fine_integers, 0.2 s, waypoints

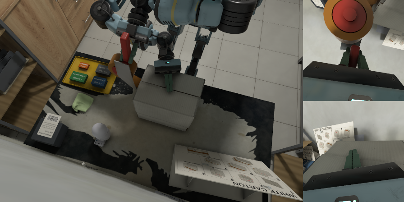R 546 97 1006, 84 49 -25, 50 -86 0, 1. L 572 -71 1149, 87 9 -49, -12 99 -4, 22. Base. Camera 901 201 1727, -35 -19 -92, -43 90 -2
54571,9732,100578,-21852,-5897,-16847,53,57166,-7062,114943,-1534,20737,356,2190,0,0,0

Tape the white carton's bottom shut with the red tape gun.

54779,9471,99434,-22260,-5956,-16598,500,57372,-6257,118486,-1560,20712,962,38,24,-16,-1
